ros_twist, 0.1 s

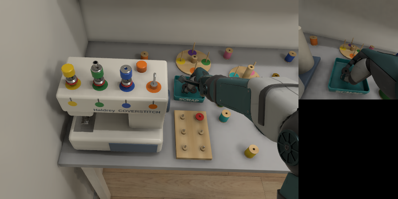R 577 -414 24, 39 12 -91, 35 -94 2, 13, tips 15 27 124, 15 64 125, 7 45 63. Base. Camera 317 71 687, 38 -43 -82, -71 -71 4

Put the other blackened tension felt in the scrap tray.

twist: {linear: {x: 0.000, y: 0.001, z: -0.007}, angular: {x: 0.00, y: 0.00, z: 0.00}}
gripper: {position: 0.000}
thumb: {thumb_x: -0.014, thumb_y: -0.008, thumb_z: 0.004}
index: {index_x: -0.007, index_y: 0.014, index_z: 0.005}
middle: {middle_x: 0.000, middle_y: 0.000, middle_z: 0.000}
cmd_vel: {linear: {x: 0.000, y: 0.000}, angular: {z: 0.00}}
